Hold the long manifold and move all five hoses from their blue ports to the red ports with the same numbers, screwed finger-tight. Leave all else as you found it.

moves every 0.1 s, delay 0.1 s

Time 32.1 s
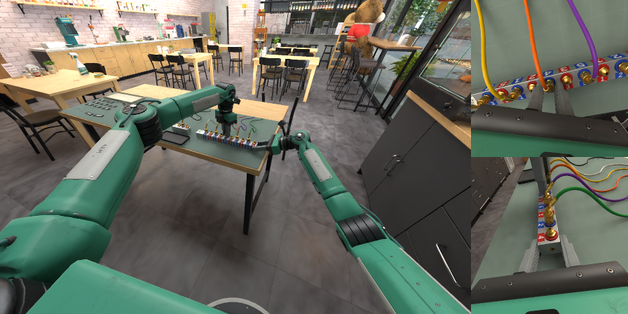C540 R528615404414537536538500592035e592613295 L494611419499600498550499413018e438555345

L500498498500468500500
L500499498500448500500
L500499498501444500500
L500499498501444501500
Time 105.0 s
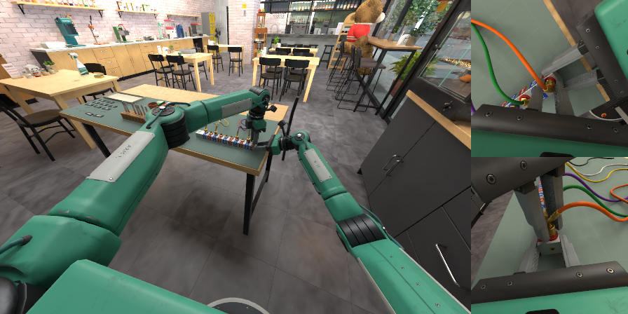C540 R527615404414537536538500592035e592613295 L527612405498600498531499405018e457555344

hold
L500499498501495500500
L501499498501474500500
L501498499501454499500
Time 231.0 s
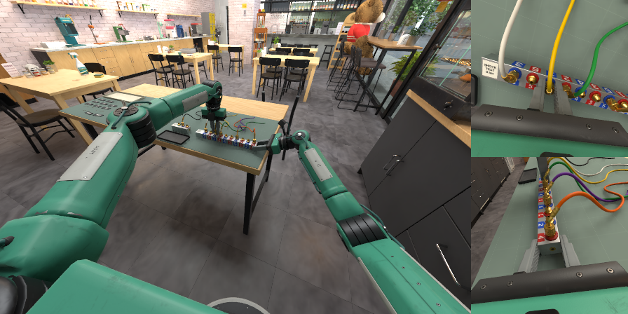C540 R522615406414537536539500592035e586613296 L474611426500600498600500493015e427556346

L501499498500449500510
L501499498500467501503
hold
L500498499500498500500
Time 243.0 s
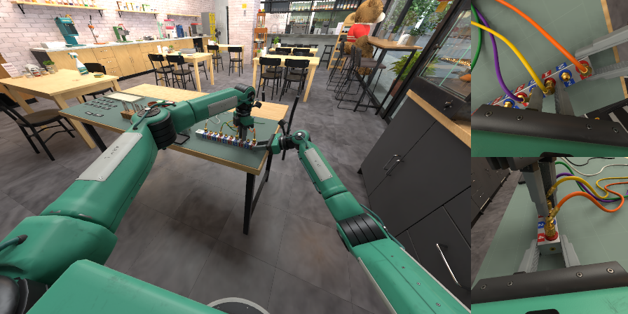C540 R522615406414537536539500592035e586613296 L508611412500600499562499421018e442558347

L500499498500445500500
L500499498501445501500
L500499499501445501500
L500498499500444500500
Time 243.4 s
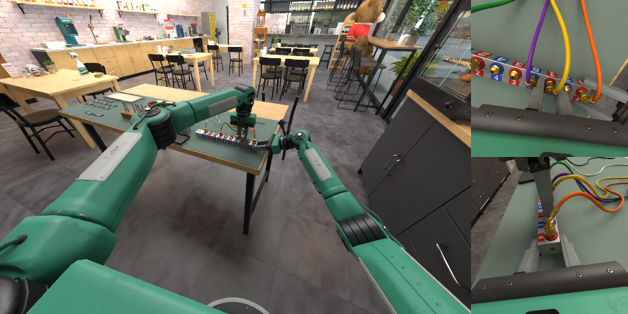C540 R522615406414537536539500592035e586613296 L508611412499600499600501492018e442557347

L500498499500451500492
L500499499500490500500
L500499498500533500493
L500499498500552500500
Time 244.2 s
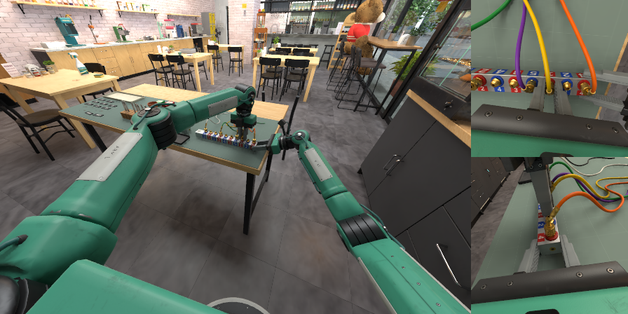C540 R522615406414537536539500592035e586613296 L508611412499600499573500432015e442558347

L499499498499552500510
L499499499500532500503
L500499499500511500500
hold
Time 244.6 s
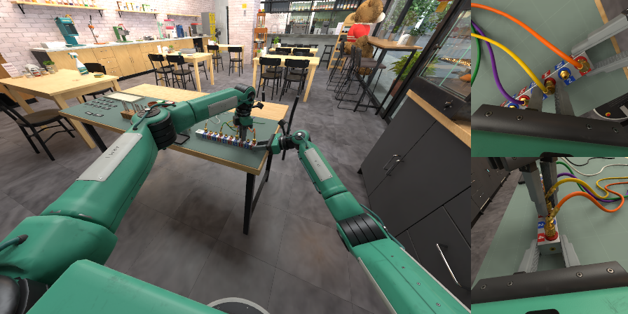C540 R522615406414537536539500592035e586613296 L508611412499600499532499405018e442558347

L500499498500496500500
L500499499500477500500
L500499499500456500500
L500499498500446500500
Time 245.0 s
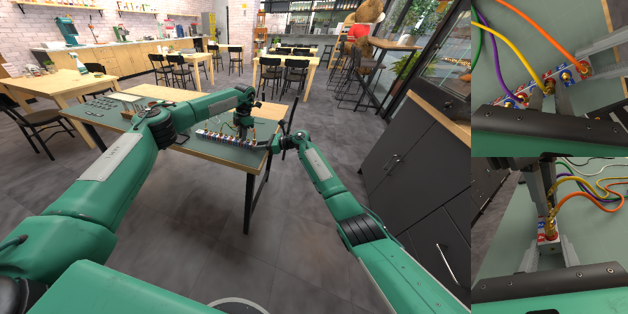C540 R522615406414537536539500592035e586613296 L508611412499600498561499421018e442558347

L500499498501444500500
L500499499501445500500
L500499499500444500500
L500498499500444500500e506496500
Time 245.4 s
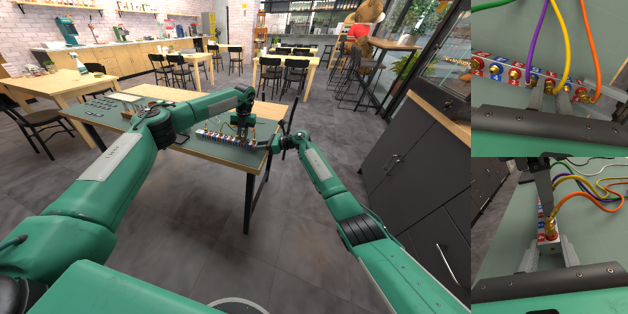C540 R522615406414537536539500592035e586613296 L508611412500600499600500493018e441558347

L500499499500448501500
L500498499500467500500
L500499498500489500500
hold
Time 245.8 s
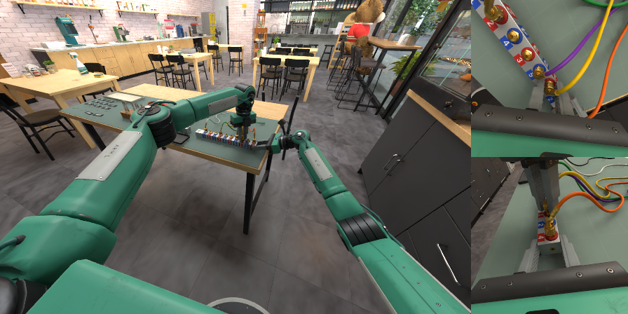C540 R522614406414537536539500592035e586613296 L508611412499600499591501542018e442556347

hold
L501498499500500500492
L501498498500504500500
L500498498500524500500
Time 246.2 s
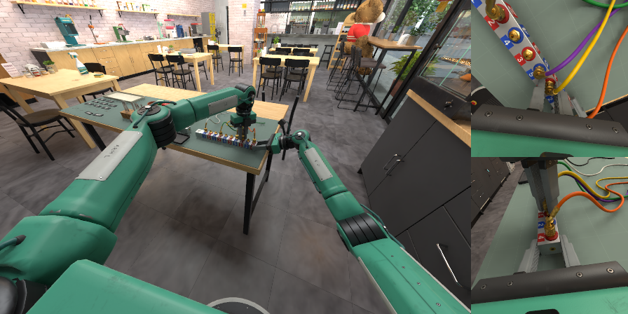C540 R522614406414537536539500592035e586613296 L508611412499600499592501540015e442556347

L500498498500545500500
L500498498500553500493
L500498498500555500500
L500498498500556500500
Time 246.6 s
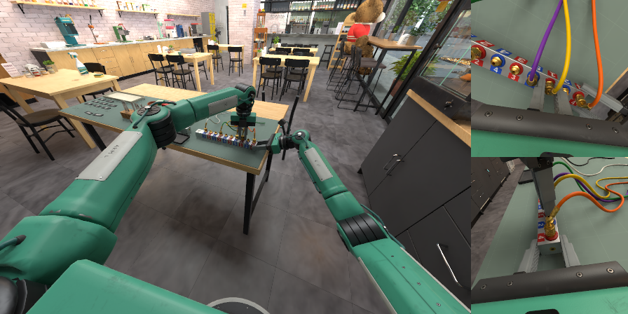C540 R522614406414537536539500592035e586613296 L508611412499600499595501468015e442556347

L500498498500557500500
L500498498499556500500
L500498498499551500510
L500498498500532500503
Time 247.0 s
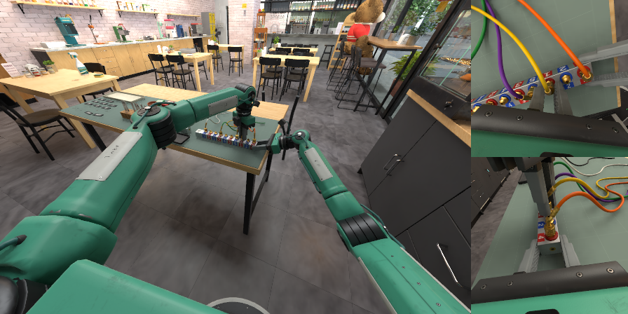C540 R522614406414537536539500592035e586613296 L508611412499600499541499409016e442557347

L500498498500512500500
hold
L500499499500496500500
L500499499500476500500
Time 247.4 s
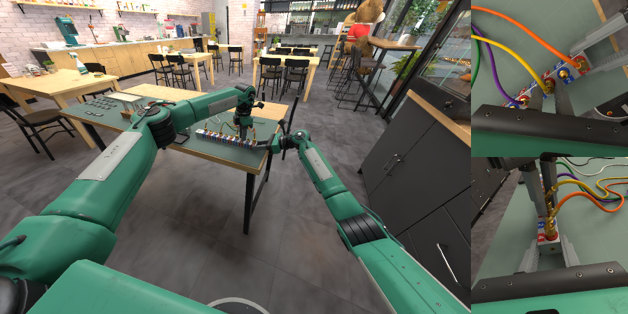C540 R522614406414537536539500592035e586613296 L508611412499600499533499406018e442557347

L500499499500456500500
L500499498500447500500
L500499498500445500500
L500499499501445500500
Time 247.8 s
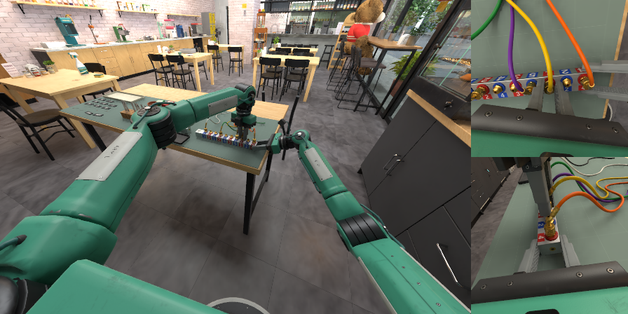C540 R522614406414537536539500592035e586613296 L508611412499600498588500452018e442557347

L500499499501444500500
L500498499500444500500
L500498499500451500492
L500499499500491501500
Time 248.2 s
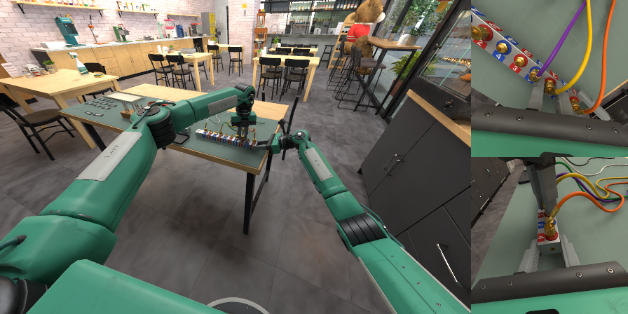C540 R522614406414537536539500592035e586613296 L508610412500600499595501530016e442557347

L500499499500533500500
L500499499500552500500
L500499499500555500493
L500499499500555500500
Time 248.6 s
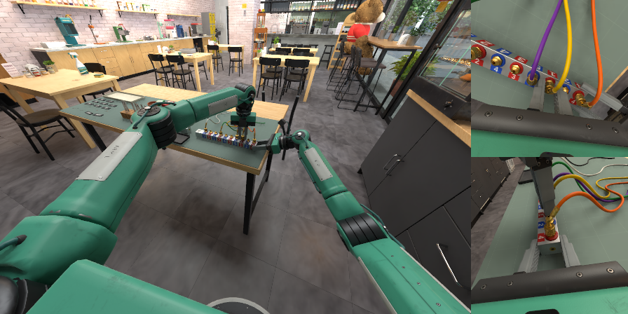C540 R522614406414537536539500592035e586613296 L508611412499600499595500467015e442557347

L500499499500556500500
L500499499500556500500
L500499499500552500510
L500499498500532500503
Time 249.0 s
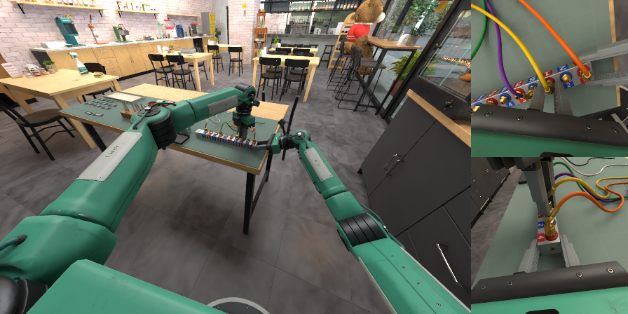C540 R522614406414537536539500592035e586613296 L508611412499600499541499409019e442557347

L500499498500511500500
L500499499500502500500
L500499499500496500500
L501499498500476500500
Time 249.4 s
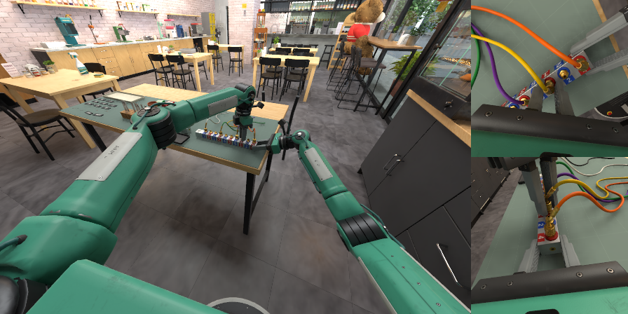C540 R522614406414537536539500592035e586613296 L508611412499600499534499406018e442557347

L500499498500456500500
L500499499500447500500
L500499499501445500500
L500499499501444500500
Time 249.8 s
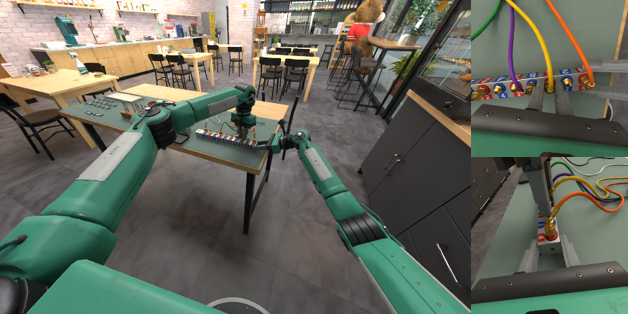C540 R522614406414537536539500592035e586613296 L508611412499600499588500453018e442557347

L500498499500445500500
L500498499500445500500
L500499498500452500492
L500499498500490500500
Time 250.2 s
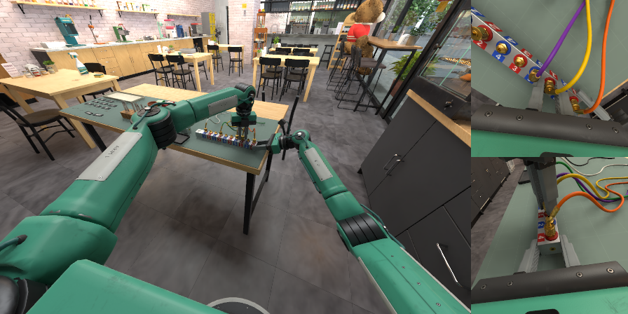C540 R522614406414537536539500592035e586613296 L508611412500600499596501529015e441557347

L500499499500532500493
L500499499500552500500
L500499499500556500500
L500499499500556500500
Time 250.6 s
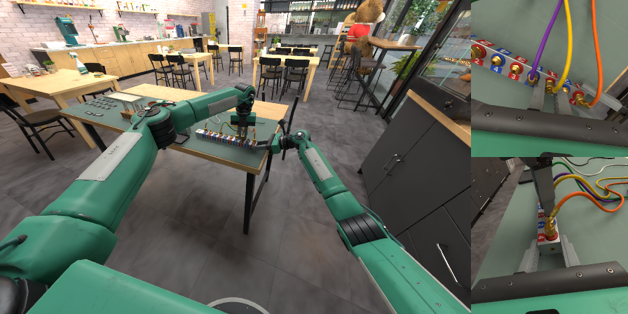C540 R522614406414537536539500592035e586613296 L508611412499600499595500467015e442557347

L500499498500556500500
L500499498500555500500
L500499498500552500510
L500499498500533500503
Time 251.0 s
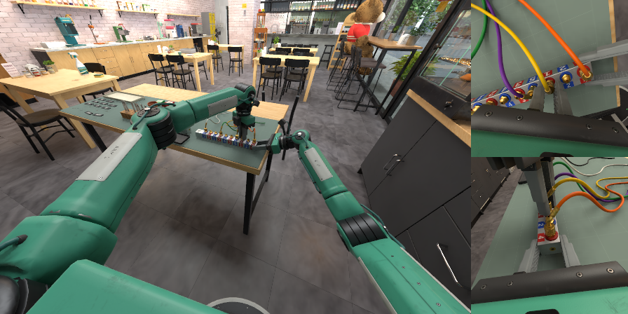C540 R522614406414537536539500592035e586613296 L508611412499600499541499409016e441558347

L500499498500512500500
L500499499
L500499499500496500500
L500499499500476500500
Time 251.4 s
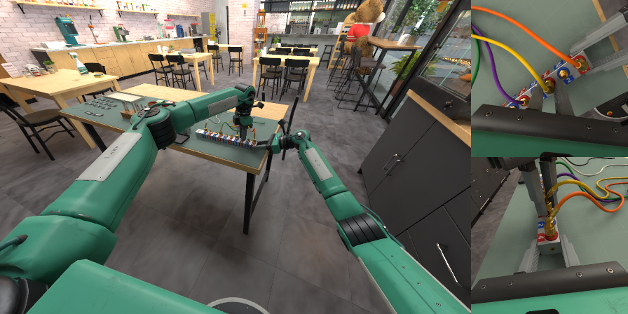C540 R522614406414537536539500592035e586613296 L508611412499600499533499406018e441558347

L500499499500456500500
L500499499500446500500e504497499
L500499498500444500500
L500498498500444500500
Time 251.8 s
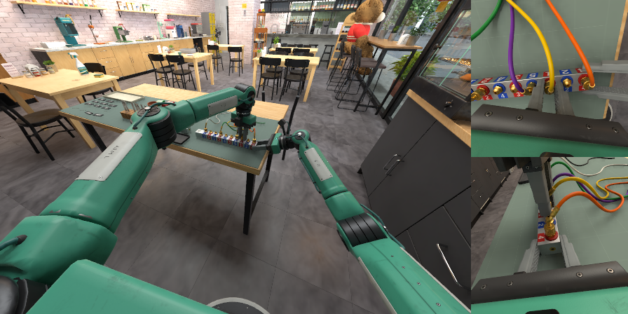C540 R522614406414537536539500592035e586613296 L508611412500600499588500453018e441556347

L500499499500445501500
L500499499500444501500
L500499499501452500492
L500499499501491500500
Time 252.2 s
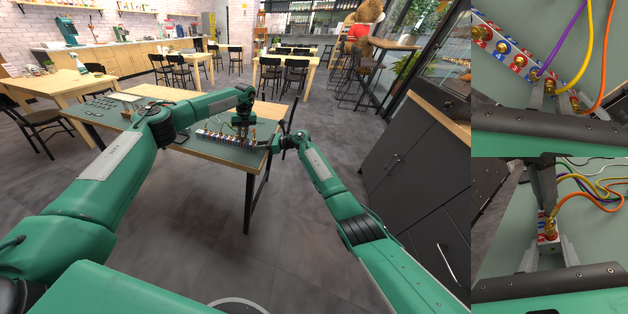C540 R522614406414537536539500592035e586613296 L508611412500600499595501530015e441556347

L500499499500532500500
L500499499500551500500
L500499499500556500493
L500498499500556500500
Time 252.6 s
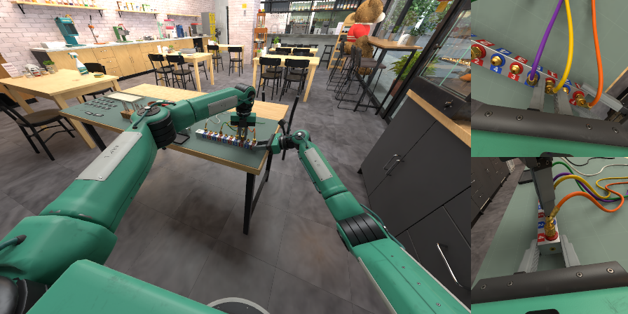C540 R522614406414537536539500592035e586613296 L508611412499600499594500467015e442557347

L500498499500556500500
L500498499500556500500
L500498498500551500510
L500498498500532500503
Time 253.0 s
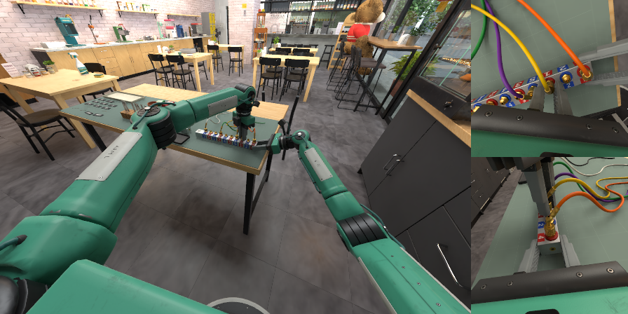C540 R522614406414537536539500592035e586613296 L508611412499600499541499409021e441557347

hold
L500499499500502500500
hold
hold
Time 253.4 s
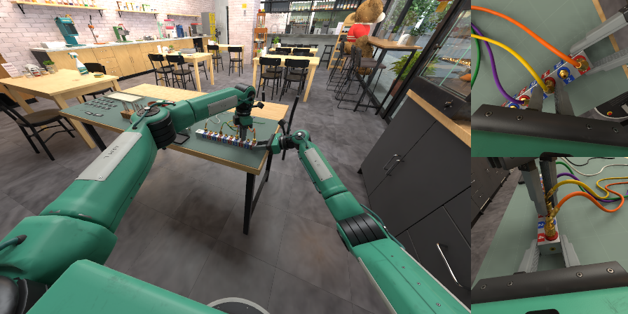C540 R522614406414537536539500592035e586613296 L508611412499600499531499405018e441557347

hold
hold
hold
L500499499500496500500
L500499499500477500500
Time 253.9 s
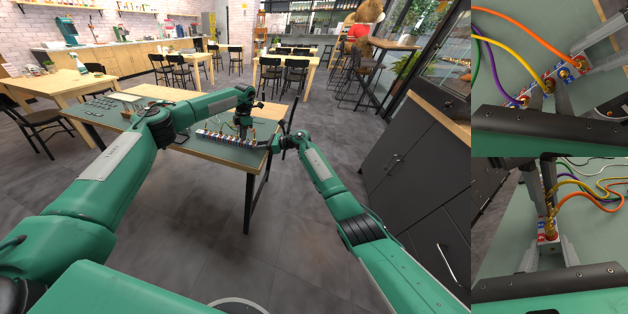C540 R522614406414537536539500592035e586613296 L508611412499600499533499406018e442557347

L500499498500456500500
L500499498500447500500
L500499499500445500500
L500499499500444500500
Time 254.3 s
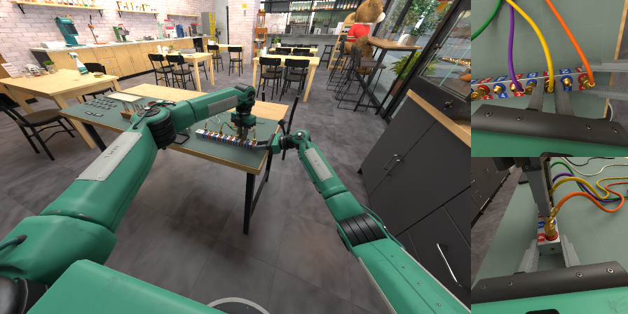C540 R522614406414537536539500592035e586613296 L508611412500600498588500453018e442557347

L500499499501445501500
L500499499501445501500
L501498498500452500492
L500498498500491500500
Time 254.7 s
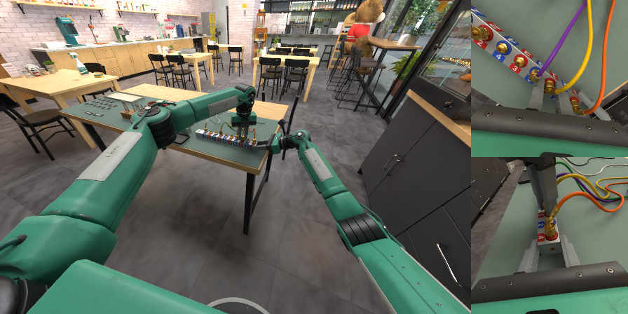C540 R522614406414537536539500592035e586613296 L508611412499600499596501529015e442557347

L500499499500532500500
L500499499500552500500
L500499499500556500493
L500499499500556500500
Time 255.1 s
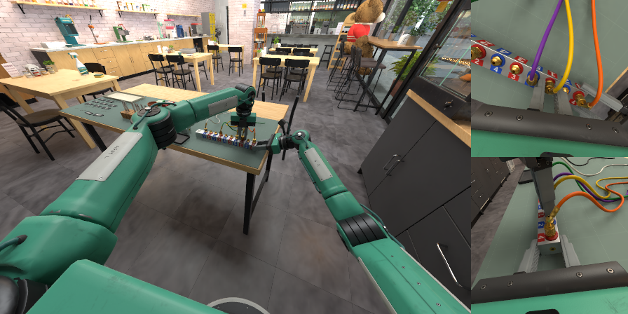C540 R522614406414537536539500592035e586613296 L508611412499600499594501467015e442557347

L500498499500556500500
L500498499500555500500
L500498498499552500510
L500498498499532500503
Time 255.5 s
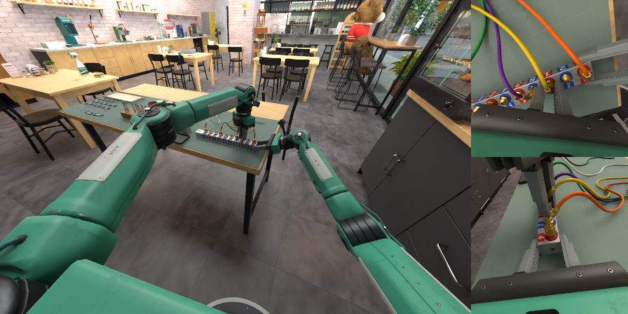C540 R522614406414537536539500592035e586613296 L508611412499600499540499408023e442557347

L500499499500511500500
hold
L500499499500496500500
L500499498500477500500
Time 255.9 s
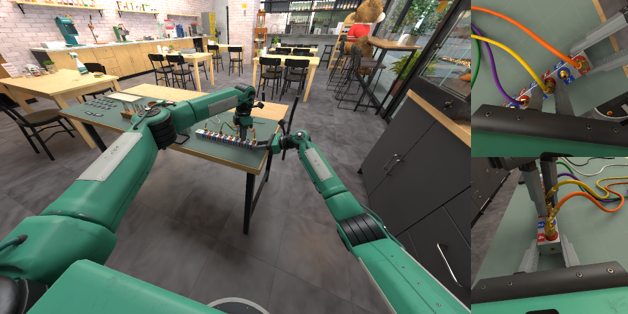C540 R522614406414537536539500592035e586613296 L508611412499600499533499406018e442557347

L500499498500456500500
L500499499501446500500
L500499499501445500500
L500499499500444500500
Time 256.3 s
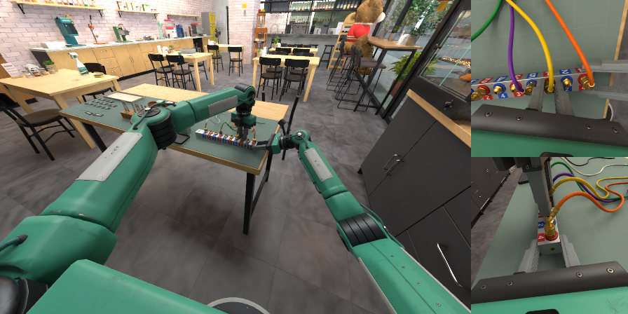C540 R522614406414537536539500592035e586613296 L508611412499600499588500452018e441557347

L500499498500444500500
L500499498500445500500
L500499499500452500492
L500499499500491500500
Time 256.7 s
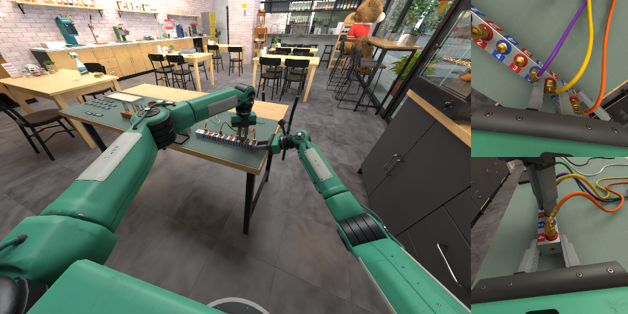C540 R522614406414537536539500592035e586613296 L508611412500600499596501529016e441558347

L500499498500532501500
L500499498500552500493
L500499498500556500500
L500499498500557500500
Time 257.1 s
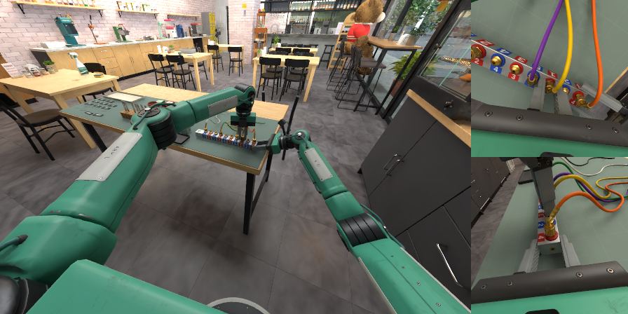C540 R522614406414537536539500592035e586613296 L508611412499600499595500467015e441558347

L500499498500556500500
L500498498500555500500
L500498498500552500510
L500498498500533500503
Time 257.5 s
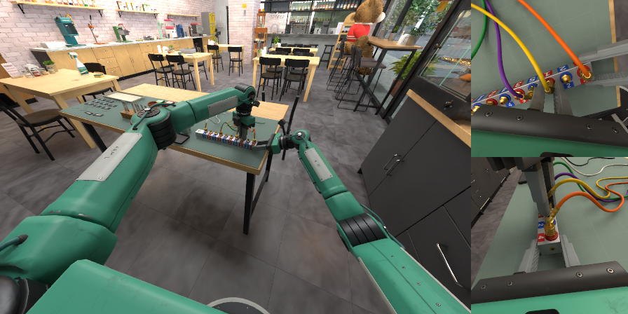C540 R522614406414537536539500592035e586613296 L508611412499600499541499409025e441558347

L500499499500512500500
hold
L500499499500496500500
L500499498500476500500
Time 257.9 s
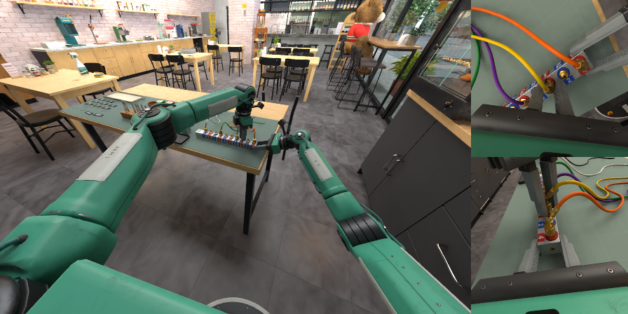C540 R522614406414537536539500592035e586613296 L508611412499600499533499406018e442558347

L500499499500455500500e506497500
L500499499500446500500
L500498499500445500500
L500499498500445500500
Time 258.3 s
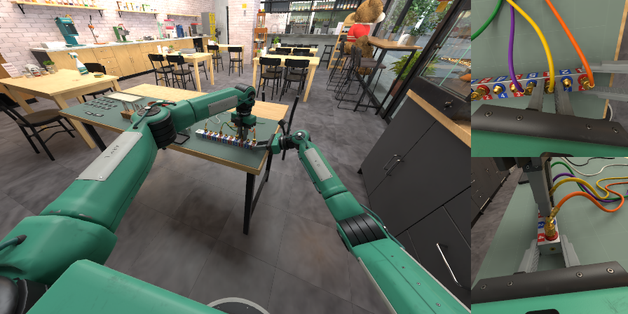C540 R522614406414537536539500592035e586613296 L508611412500600498588500452018e442557347

L500499499501444501500
L500499499501444501500
L500498498500452500492
L499499498500491500500
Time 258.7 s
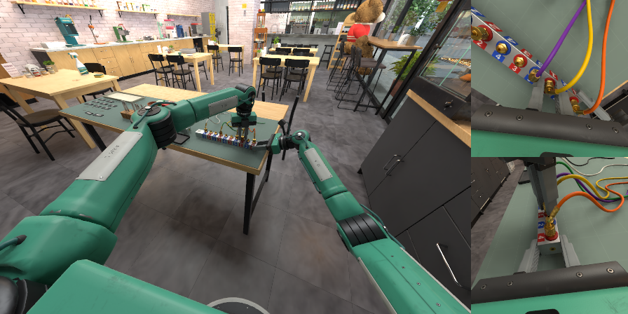C540 R522614406414537536539500592035e586613296 L508611412499600499596501529015e442557347

L500499499500532500500
L500499499500552500500
L500499499500556500493
L500499499500555500500
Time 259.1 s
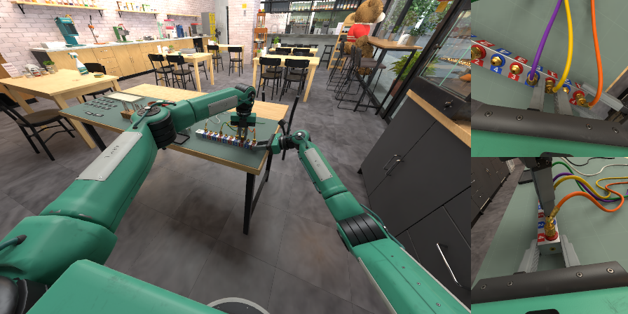C540 R522614406414537536539500592035e586613296 L508611412499600499594500467015e442557347

L500499499500555500500
L500499499500556500500
L500499499499552500510
L500499499499532500503
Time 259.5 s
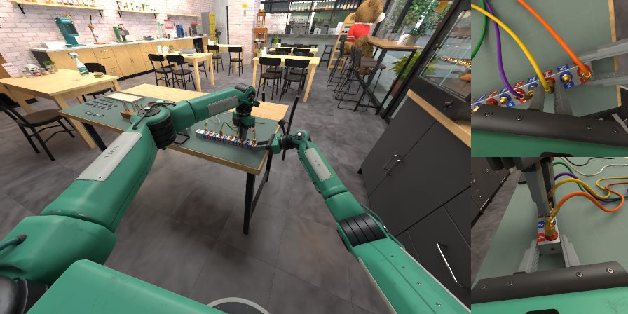C540 R522614406414537536539500592035e586613296 L508611412499600499540499409019e442557347

L500499499500511500500
hold
L500498498500496500500
L500498498500477500500
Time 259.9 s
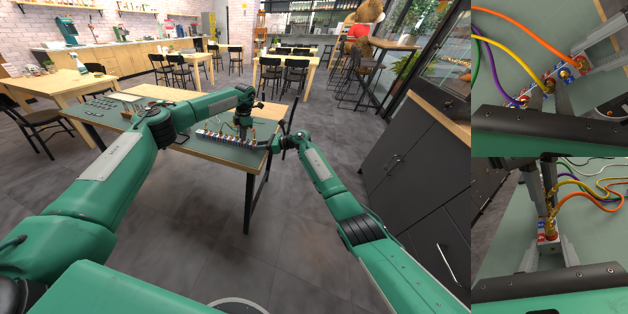C540 R522614406414537536539500592035e586613296 L508611412499600499533499406018e442557347

L500499499501456500500
L500499499501446500500
L500499498500445500500
L500499498500445500500
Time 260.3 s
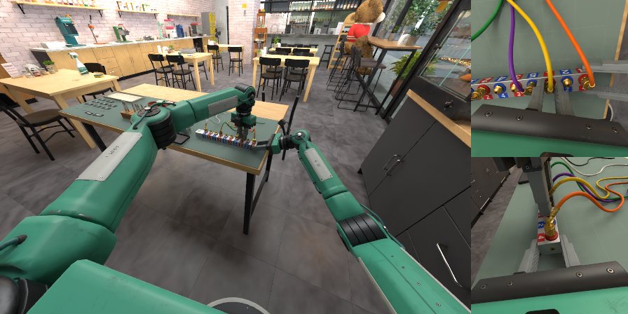C540 R522614406414537536539500592035e586613296 L508611412499600499588500452018e442557347

L500499499500444500500
L500499499500444500500
L500499499500452500492
L500499498500491500500
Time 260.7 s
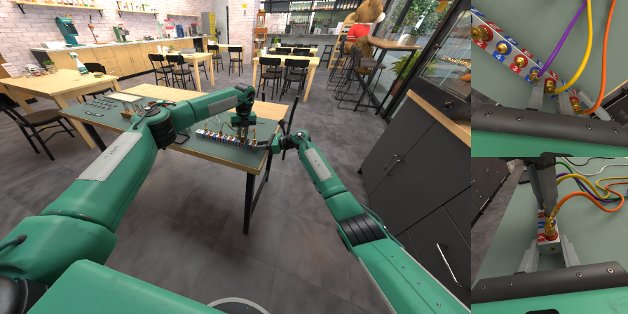C540 R522614406414537536539500592035e586613296 L508611412500600498596501529015e442557347

L500499498500532500493
L500499498500552500500
L500499498500556500500
L500499498500557500500
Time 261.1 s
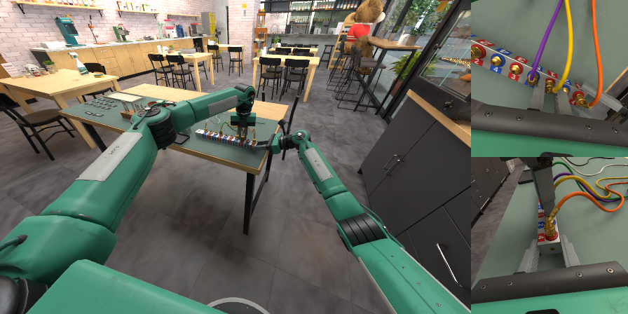C540 R522614406414537536539500592035e586613296 L508611412499600499594500467015e442557347

L500498498500556500500
L500498498500555500500
L500498498500551500510
L500498498500532500503
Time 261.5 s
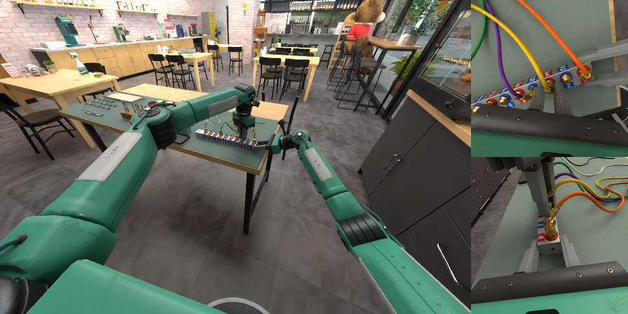C540 R522614405414537536539500592035e586613296 L508611412499600499541499409021e442558347

L500499499500512500500
hold
L500499499500500500500
hold
